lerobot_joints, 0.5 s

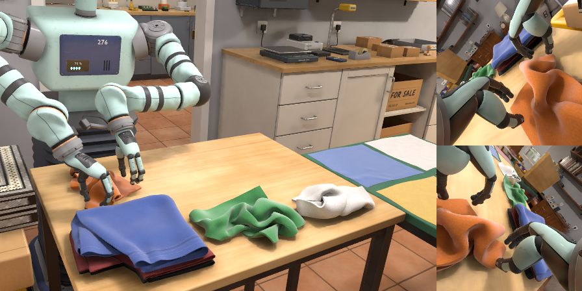R joints 103 51 -114 85 106 -18 14, 613 -94 833, 0 0 -100, 74 68 0, 31, tips 13 18 104, 18 61 106, 3 61 105. L joints 76 21 -67 92 70 -120 131, 536 11 834, 1 0 -100, -98 -21 -1, 37, tips 13 -15 104, 18 -64 105, 3 -65 105. Torso joints 192. Base. Camera 1452 -301 1311, -79 49 -37, 51 86 6
{"right_j1.pos": 103.1, "right_j2.pos": 51.0, "right_j3.pos": -114.4, "right_j4.pos": 84.7, "right_j5.pos": 106.0, "right_j6.pos": -18.5, "right_j7.pos": 14.1, "right_grip.pos": 39, "right_thumb_x.pos": 12.6, "right_thumb_y.pos": 17.6, "right_thumb_z.pos": 104.1, "right_index_x.pos": 17.7, "right_index_y.pos": 61.4, "right_index_z.pos": 105.7, "right_middle_x.pos": 3.4, "right_middle_y.pos": 61.5, "right_middle_z.pos": 105.0, "left_j1.pos": 76.5, "left_j2.pos": 20.9, "left_j3.pos": -66.9, "left_j4.pos": 91.9, "left_j5.pos": 70.2, "left_j6.pos": -119.9, "left_j7.pos": 131.0, "left_grip.pos": 46, "left_thumb_x.pos": 12.7, "left_thumb_y.pos": -14.5, "left_thumb_z.pos": 104.4, "left_index_x.pos": 17.7, "left_index_y.pos": -63.7, "left_index_z.pos": 105.2, "left_middle_x.pos": 3.5, "left_middle_y.pos": -64.5, "left_middle_z.pos": 105.2, "t1.pos": 192.0, "forward.pos": 0.0, "left.pos": 0.0, "turn_left.pos": 0.0}

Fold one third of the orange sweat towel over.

{"right_j1.pos": 100.5, "right_j2.pos": 49.1, "right_j3.pos": -114.7, "right_j4.pos": 82.5, "right_j5.pos": 103.8, "right_j6.pos": -16.3, "right_j7.pos": 14.2, "right_grip.pos": 39, "right_thumb_x.pos": 12.8, "right_thumb_y.pos": 17.4, "right_thumb_z.pos": 104.1, "right_index_x.pos": 17.7, "right_index_y.pos": 62.2, "right_index_z.pos": 105.1, "right_middle_x.pos": 3.3, "right_middle_y.pos": 61.3, "right_middle_z.pos": 104.5, "left_j1.pos": 74.5, "left_j2.pos": 20.2, "left_j3.pos": -68.0, "left_j4.pos": 90.3, "left_j5.pos": 66.5, "left_j6.pos": -116.8, "left_j7.pos": 129.6, "left_grip.pos": 46, "left_thumb_x.pos": 12.9, "left_thumb_y.pos": -14.9, "left_thumb_z.pos": 104.6, "left_index_x.pos": 17.7, "left_index_y.pos": -63.8, "left_index_z.pos": 105.2, "left_middle_x.pos": 3.4, "left_middle_y.pos": -64.9, "left_middle_z.pos": 105.3, "t1.pos": 192.0, "forward.pos": -0.1, "left.pos": 0.0, "turn_left.pos": 0.0}
